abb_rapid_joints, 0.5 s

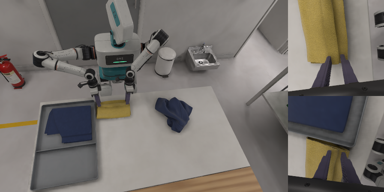R joints 130 57 -125 141 -94 65 -8, 367 -187 37, 31 11 -95, -95 0 -31, 28. L joints 147 3 -134 125 -72 33 8, 378 25 37, 31 -10 -95, -95 1 -31, 26. Torso joints 247. Base. Camera 1085 -119 1194, -53 20 -83, 21 97 11
T_ROB_R: MoveAbsJ [129.6,56.6,-124.8,141.0,-94.4,64.6,-8.4], vmax, fine, tool0;
T_ROB_R: g_MoveTo 27.8;
T_ROB_L: MoveAbsJ [146.6,3.1,-133.8,125.4,-71.5,32.9,7.5], vmax, fine, tool0;
T_ROB_L: g_MoveTo 26.1;
Set_torso [246.8];
Set_base [0.0,0.0,0.0];

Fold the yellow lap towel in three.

T_ROB_R: MoveAbsJ [133.6,58.3,-122.3,143.4,-89.1,67.5,-8.7], vmax, fine, tool0;
T_ROB_R: g_MoveTo 31.8;
T_ROB_L: MoveAbsJ [147.4,7.6,-128.5,127.6,-70.8,38.8,8.0], vmax, fine, tool0;
T_ROB_L: g_MoveTo 32.1;
Set_torso [247.7];
